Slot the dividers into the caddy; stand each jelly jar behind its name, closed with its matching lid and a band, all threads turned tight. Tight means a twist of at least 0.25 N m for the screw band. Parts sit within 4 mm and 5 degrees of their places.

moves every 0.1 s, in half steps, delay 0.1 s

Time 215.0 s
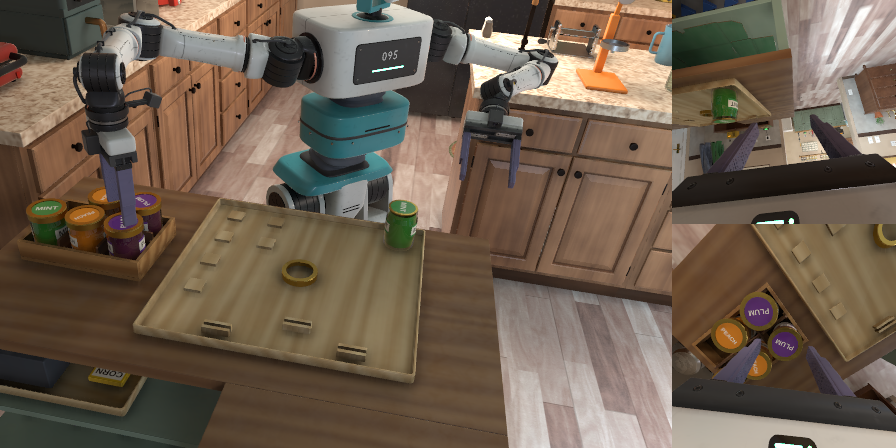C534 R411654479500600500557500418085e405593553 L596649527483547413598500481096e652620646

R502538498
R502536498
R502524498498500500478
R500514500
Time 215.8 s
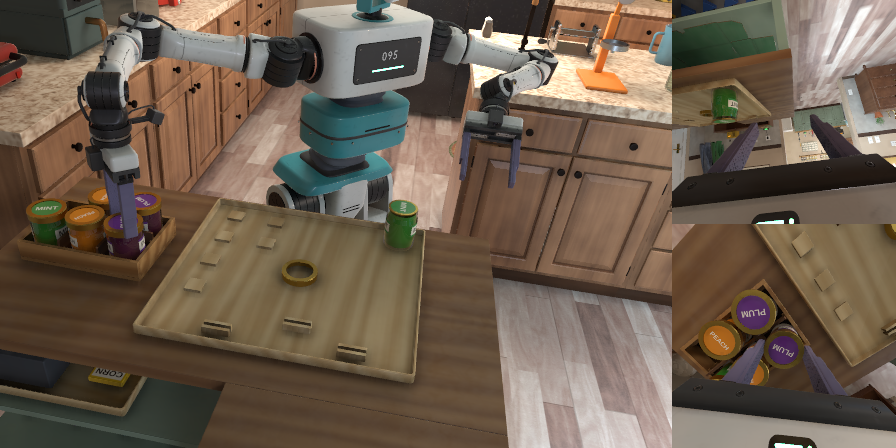C534 R412662479499600500557500418071e404593554 L596649527483547413598500481096e652620646

hold
R500500500500500498490
hold
hold
R500482500
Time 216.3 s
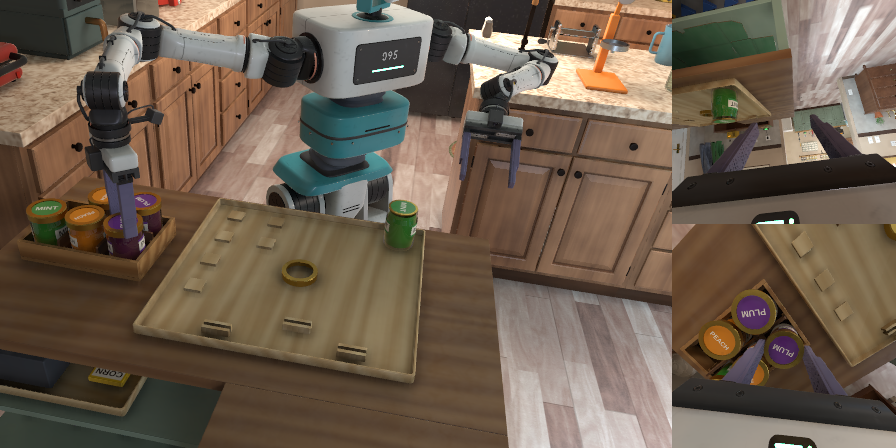C534 R412662479500600500557500418071e404593554 L596649527483547413598500481096e652620646

R500460500
R499442508490500500500
R501428516477500498500e486494559
R499410518477500498500
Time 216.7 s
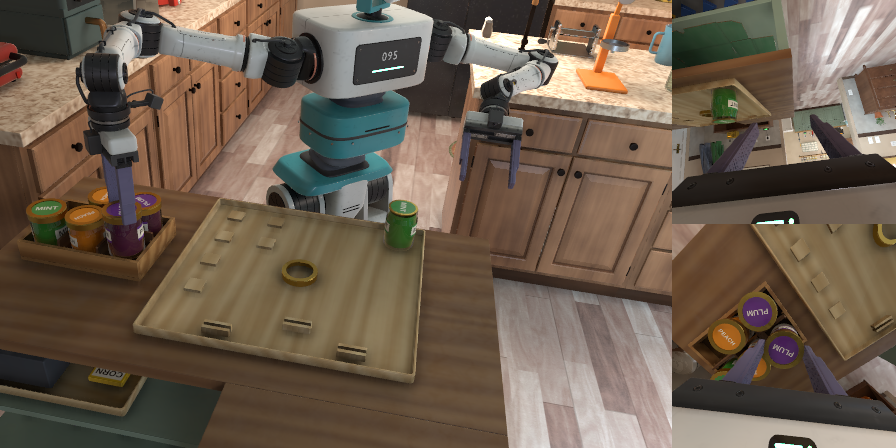C534 R412651480500600491557493418071e403592561 L596650527483547413598500481096e652620646

R505402517482498499500
R532412523479490498500
R561430534475480496500
R586458535483472497500
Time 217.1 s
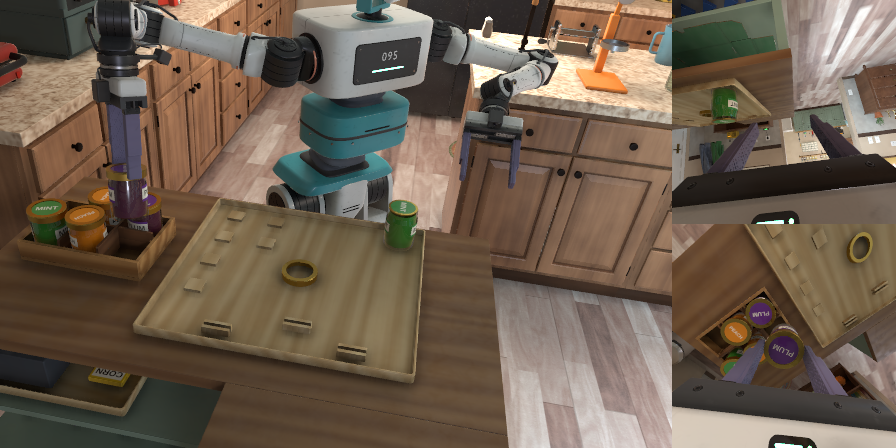C534 R419632486503597475563478425071e402591573 L596649527483547413598500481096e652620646

R605484530495466497500
R614500524503464495500
R614502522503464495500
R614500524501462496500e501512459
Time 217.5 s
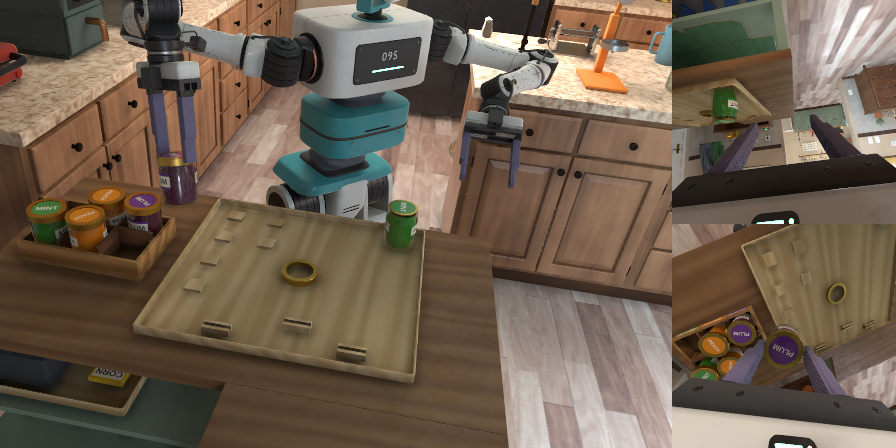C534 R442630492512596475580476445071e402592570 L596650527483547413598500481096e652620646

R616498524501462496500e504514444
R616498522503464495500
R616500522505464495500 L498500500
R616500522503462495500 L484500499500504500500
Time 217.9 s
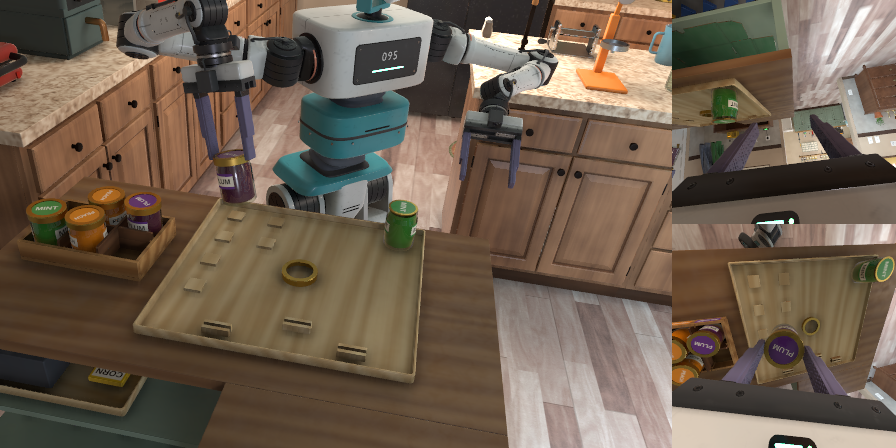C534 R468631497520596482592475469071e404595556 L596649527483547413598500481096e652620646

R618500522501462496500 L460502495500510500500
R618498522504464497500 L429502490500516500500
R615498520504464499500 L404502487500522500500
R609498517504468501500 L402502487500524500500
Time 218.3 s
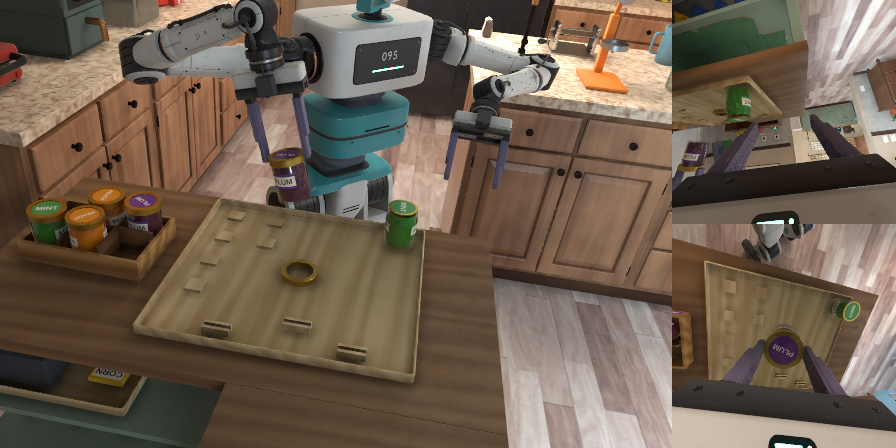C534 R494631501524597491597475495071e416603528 L581650525473547416595500470096e651622637

R600498517503472506500 L413502489500522500500
R602496516504472509500e612496413 L413500491500522500500e487500439
R620496521503468516500e616446433 L403500489500524502500e479500429
R634494525502466520500e641428438 L397502482500524500500e472506422
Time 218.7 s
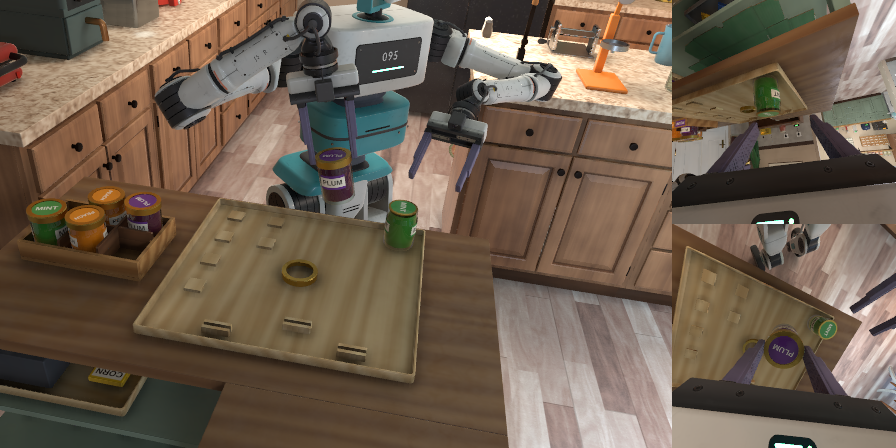C534 R517631505516599499597484517071e444606505 L560650523459547422588500453096e647623622

R626500522498470525500e643422460 L415504470500518500500e468504424
R599510519498476523500e615428484 L433504465500512500500e468502433
R553520511498488513500e557456498 L446502461e469504442
R517524503500496502500e507484503 L460502458498502500500e469504453
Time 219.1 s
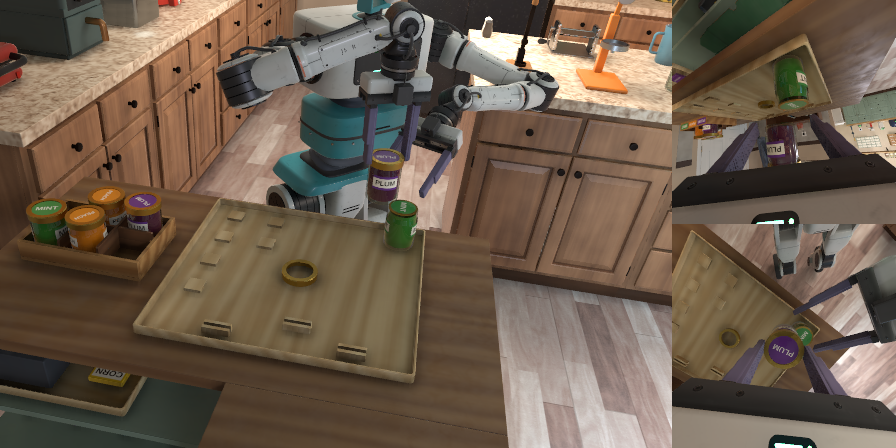C534 R539633509499600499594501533071e469591500 L544651515451547427583500445096e639624606

R502516500e490496502 L468504457
L473504460
R500498502 L480502467
L486502476
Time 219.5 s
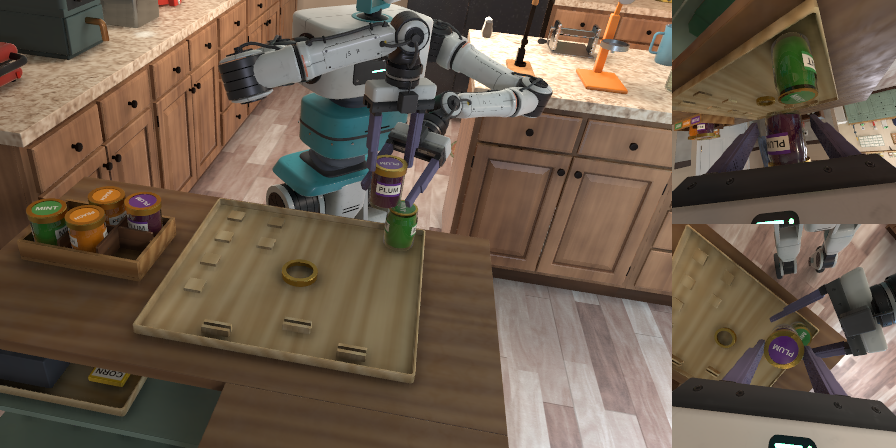C534 R539635509500600500594500534071e468591500 L538652506451547427583500444096e633625598

L492500489
L498500498
hold
hold
L500500500500500500468
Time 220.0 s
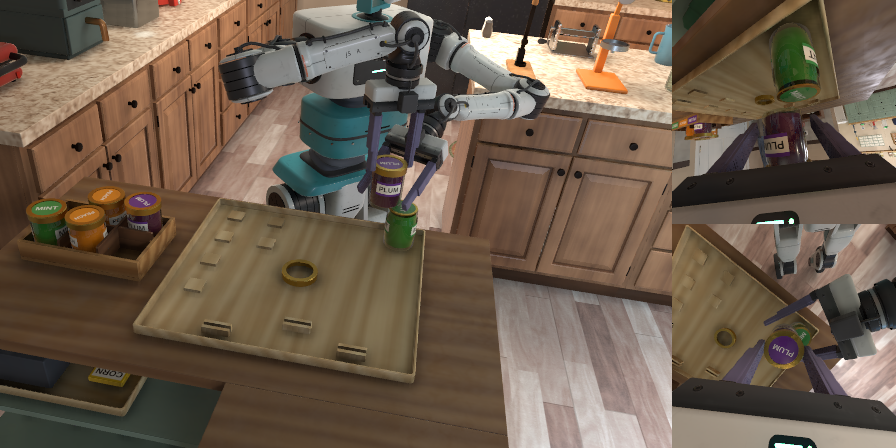C534 R539635509500600500594500534071e468591500 L537652505451547427583500444096e632625596

hold
hold
hold
hold
hold
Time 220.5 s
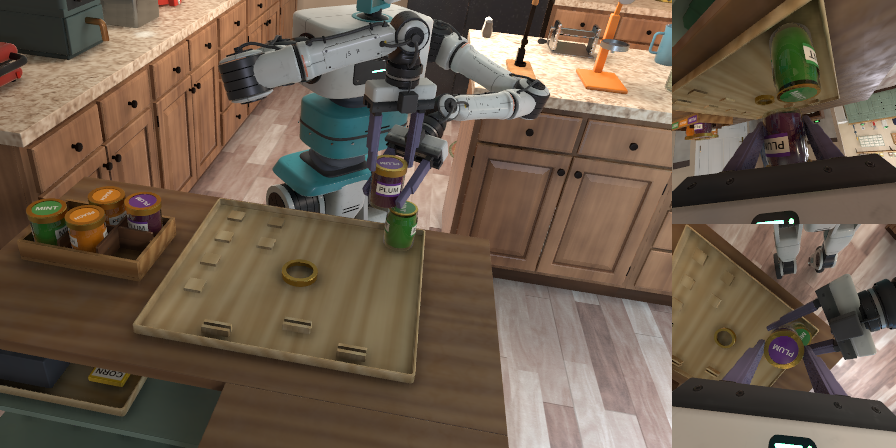C534 R539635509500600500594500534071e468591500 L536652505451547427583500444068e632625596

R500496500500502500500
R500496500500514500500e494486503 L500500500500500500495
R500498500500530500500e491478506
R500496500500552500500
R500496500500568500500
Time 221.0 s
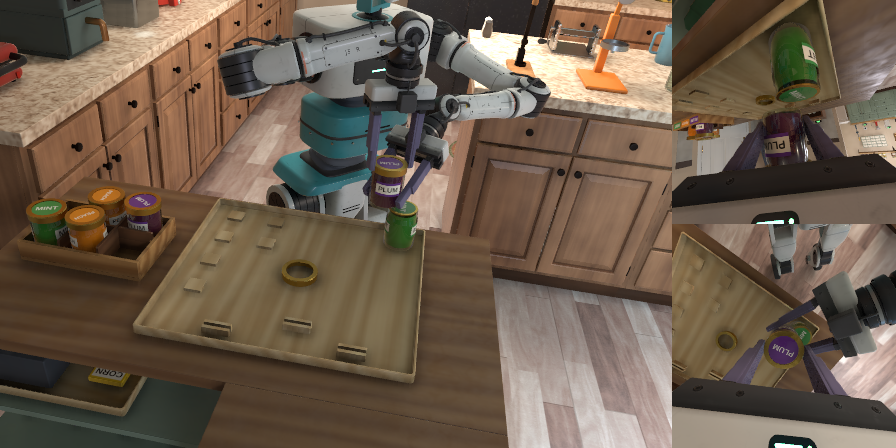C534 R539635509500600500598500520071e467588501 L536652505450547428582500443067e632624597

R502496500500572498500
R500498498500566498500e495488505 L504498499
R498498498500554500500
R498498500500542500500
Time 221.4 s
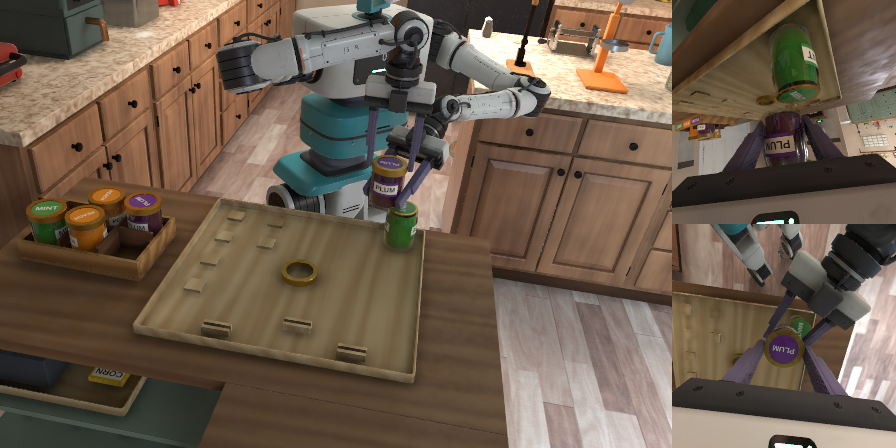C534 R539635509500600500596500473071e466586502 L536652505450547427582499443068e632624596

R500500500500528500500
R500500502500518500500
hold
hold
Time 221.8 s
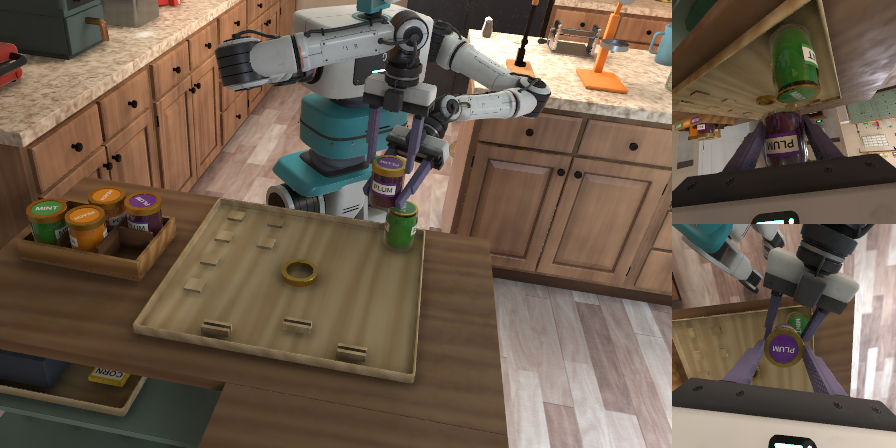C534 R539635509500600500590500457071e466586502 L536652505450547427582500443068e632625597

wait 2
L502498498500498500504
R500500500500504500500
hold
R500500502500514500500
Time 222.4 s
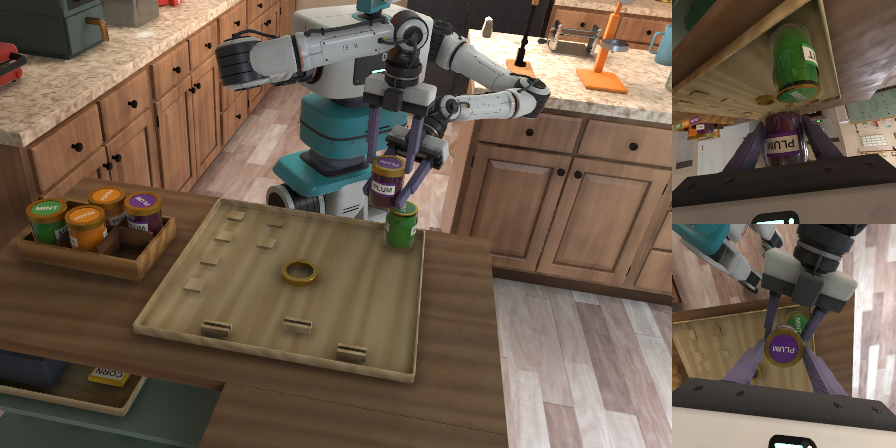C534 R539635508500600500590500457071e466586502 L536652505450547427582499443067e632625597

R500500502500528500500
R500498502500550500500
R500498500500572500500
R500500498502576500500
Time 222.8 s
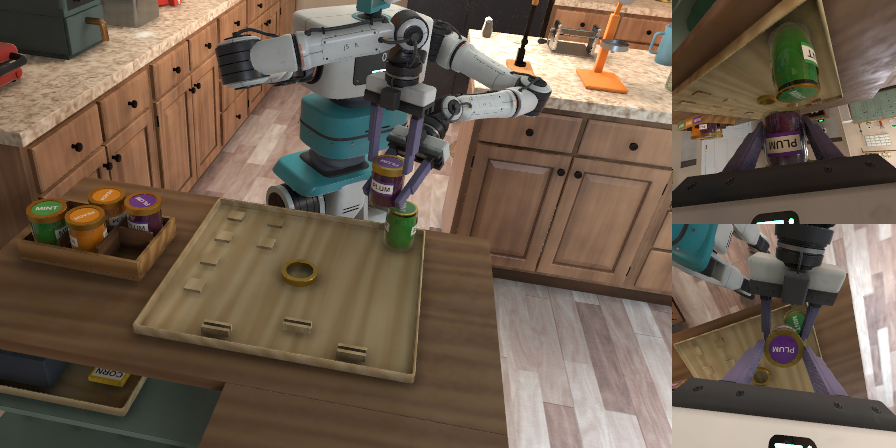C534 R539635509500600499572500430072e466585502 L536652505448547428581500441068e633624597

R498500498502564500500e495488505
R498500500500544500500
R502498500500532500500 L502498500
R500498500500520500500
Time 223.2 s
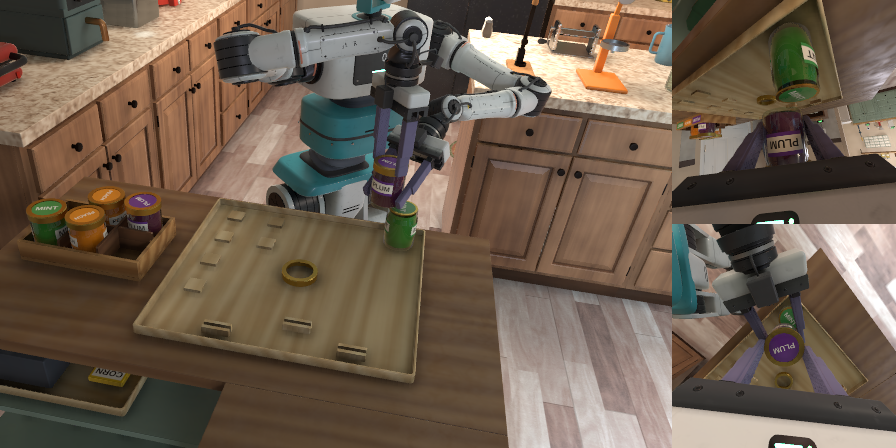C534 R539635509500600500545500411072e465583503 L537652505449547428582500442068e632624597

R500500500500512500500
hold
hold
L500498502500496500527
L503498504
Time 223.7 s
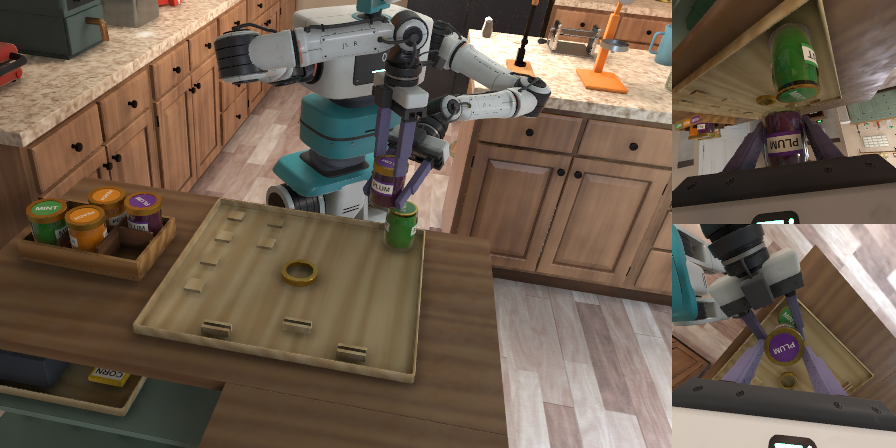C534 R539635509500600500542500409071e465583503 L536652505449547428582500442068e632624597

R502498498
hold
hold
R500496502500498500500
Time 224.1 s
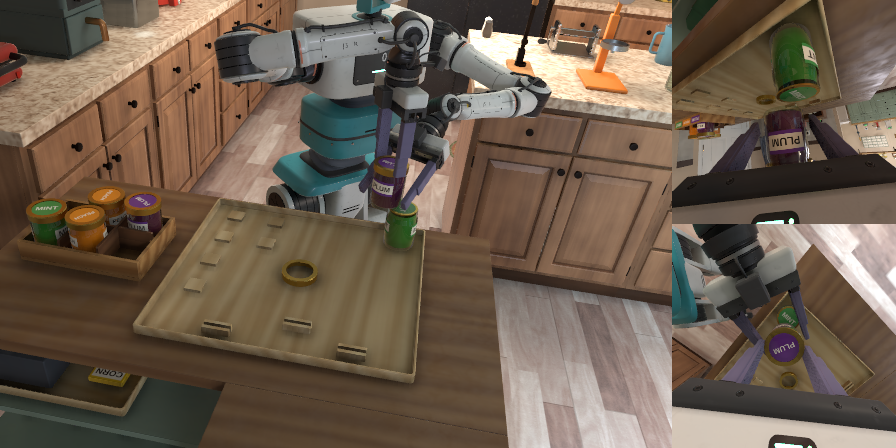C534 R539635508500600500540500408071e465583503 L537652505450547427582500443095e632624597

hold
R500498502500498500500
R500498500
R500496500500498500500
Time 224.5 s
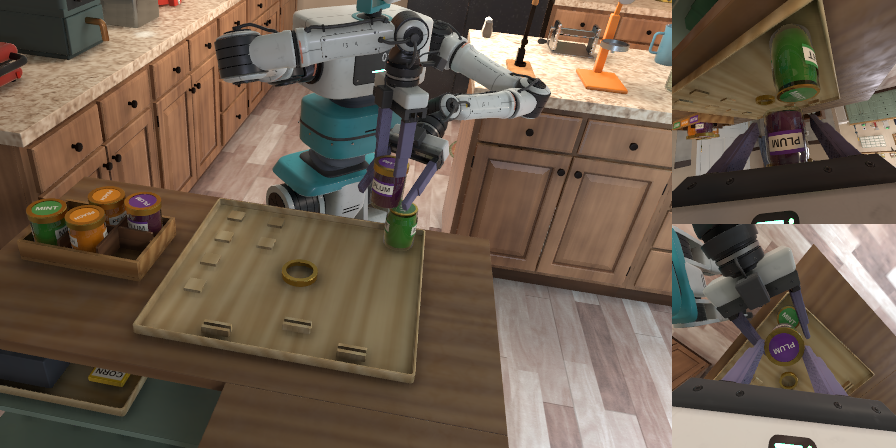C534 R539635509500600500541500409071e466583503 L537652505450547427583500444095e632625597

hold
hold
L509498515
R496498501500498498500 L520498531
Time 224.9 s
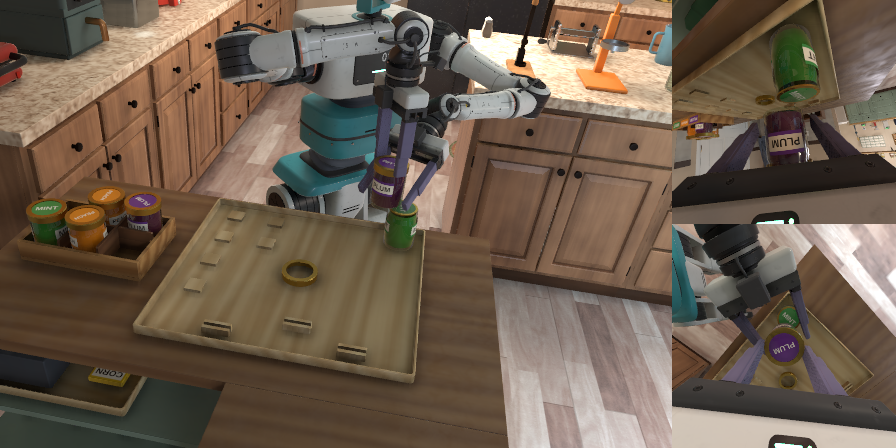C534 R539635509500600500542500409071e466583503 L537652506450547427583500444095e633625598

R475500498499490494500 L535496549500498500500
R450502493500480490500 L545494561
R415506489500464488500 L562496560500494500500
R390508485496450489500 L578496551500488500500e543492584
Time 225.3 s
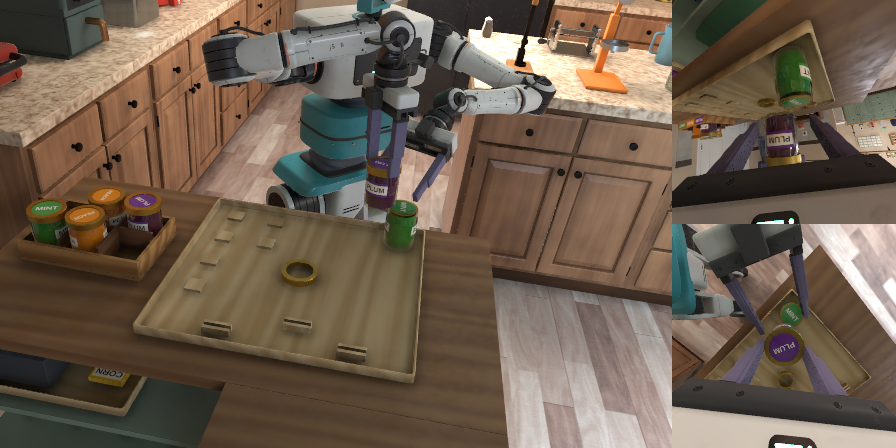C534 R531636507506600500552497415071e450589505 L546651517452547426584500445095e642625611

R375510484490442490500 L598496535500482500500e541488590
R371510484488442490500 L612496523500476500500e532488588
R378510485489442498500 L617498518500472500500e526490587
R383510484489442506500 L618496513500470500500
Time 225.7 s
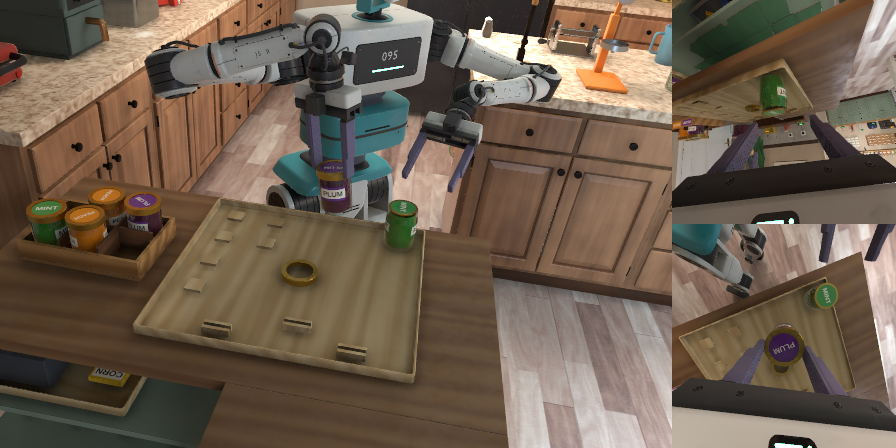C534 R503639504515599497582485445071e422602521 L569650524464547419591500459095e650623631

R387510484488442510500 L614496512500472500500
R387510484490442512500 L602498512500476500500
R387508482492440512500 L573498511500482500500
R387510482494440511500 L544500506500488500500
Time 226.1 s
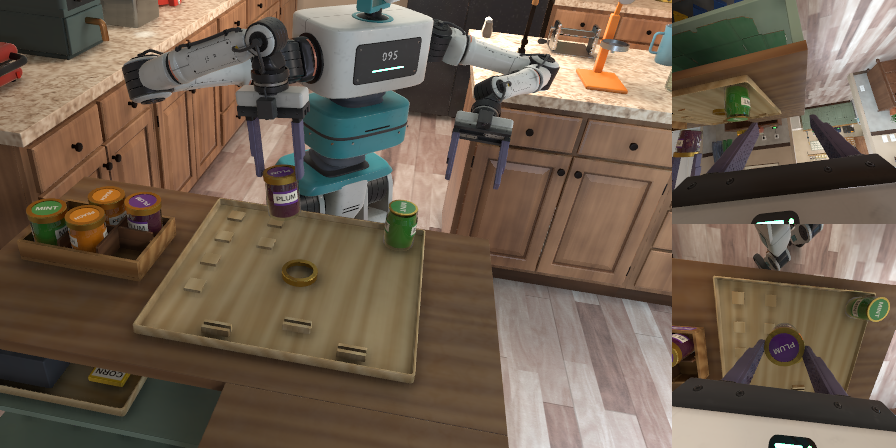C534 R478642501511599495599489489071e410610537 L592649527480547414598500478095e652621645

R387510480494442511500e470518562 L521500502
R389510479496442511500e469500566
R391508481498444511500e474480561
R399506481500450510500e479468554
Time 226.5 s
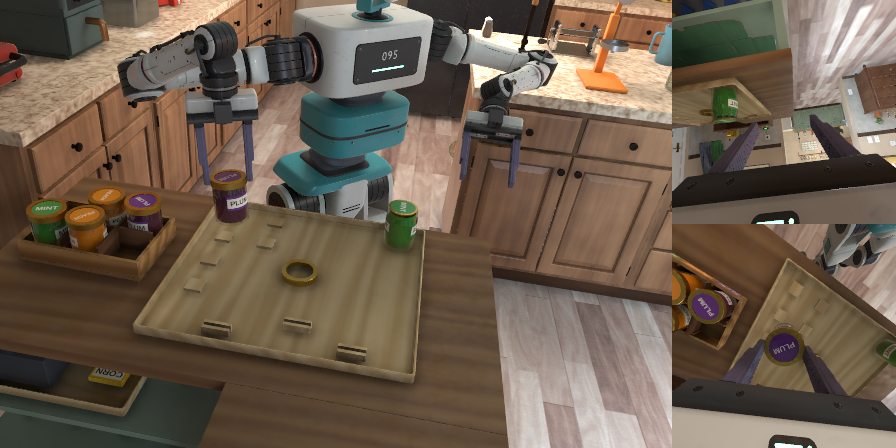C534 R453645497506600495594496534071e404611552 L596650527483547413598500481095e652621647

R428502484499462508500e486470537
R455502490499476504500e496476525
R481500493
R495496497500498502500
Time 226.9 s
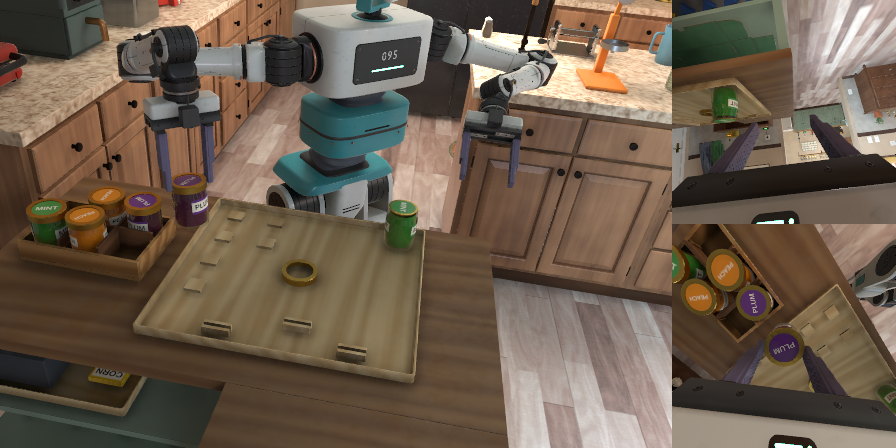C534 R439646494503600496583500556071e402606558 L596650527483547413598500481095e652621647

hold
R500498500500500500500
hold
hold
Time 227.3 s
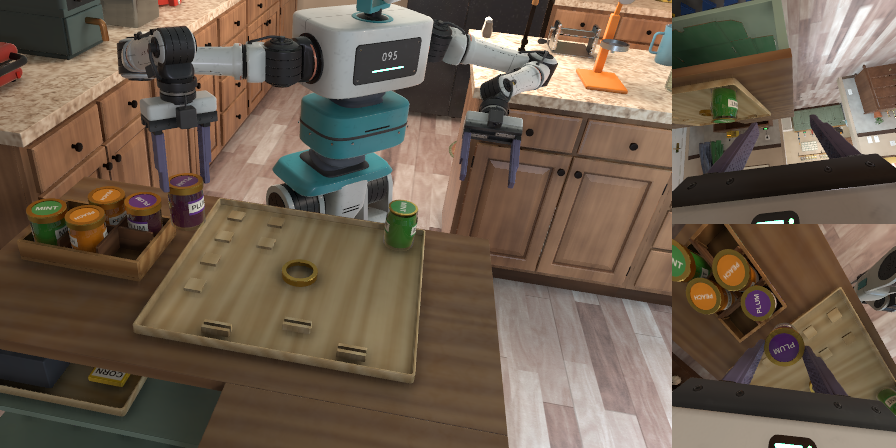C534 R438646494502600496583501556071e402606558 L596649527483547413598500481095e652621647

R500476500e502486498
R497456496e504476489
R484448480e507474481
R462450460502500502500e511464472
